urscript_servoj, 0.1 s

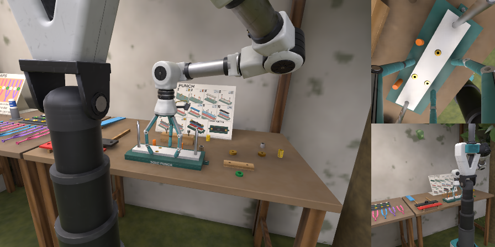R joints 56 43 -91 118 -124 81 75, 311 -97 42, 0 0 -100, -100 -5 0, 97, tips 0 -55 200, 47 28 199, -47 27 199. Torso joints 487. Base. Camera -311 -327 351, 93 23 -29, 25 -97 4
servoj([0.9764, 0.7546, -1.5801, 2.0596, -2.1636, 1.4177, 1.3060])
rq_move(114)
set_thumb([0.000, -0.055, 0.200])
set_index([0.047, 0.028, 0.199])
set_middle([-0.047, 0.027, 0.199])
set_torso([0.487])
set_base([0.000, 0.000, 0.0000])

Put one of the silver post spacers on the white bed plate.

servoj([1.0476, 0.7737, -1.5416, 2.0728, -2.0710, 1.4596, 1.2743])
rq_move(147)
set_thumb([0.000, -0.043, 0.200])
set_index([0.036, 0.021, 0.199])
set_middle([-0.036, 0.021, 0.199])
